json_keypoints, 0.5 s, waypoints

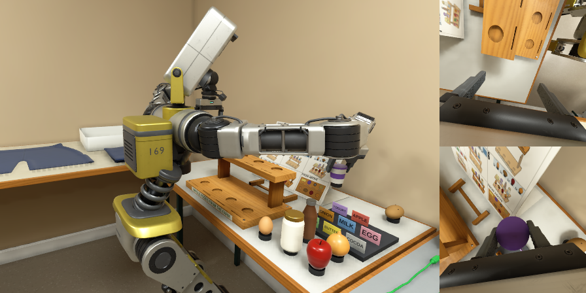R 547 -264 162, 24 44 -87, 88 -47 0, 58. L 290 230 261, -1 0 -100, -100 1 1, 110. Base. Camera -331 -823 462, 53 81 -24, 84 -54 3
{"right": {"points": [518.5, -316.8, 266.2, 512.2, -245.8, 162.1, 581.5, -282.4, 162.4]}, "left": {"points": [290.6, 230.0, 380.5, 224.9, 230.6, 260.9, 354.8, 229.7, 260.1]}, "base": [0.0, 0.0, 0.000]}

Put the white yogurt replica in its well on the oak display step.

{"right": {"points": [405.8, -258.1, 339.5, 394.8, -188.2, 235.7, 463.0, -217.0, 235.5]}, "left": {"points": [290.5, 230.0, 380.7, 224.9, 230.5, 261.0, 354.8, 229.7, 260.3]}, "base": [-0.2, -0.1, 0.000]}
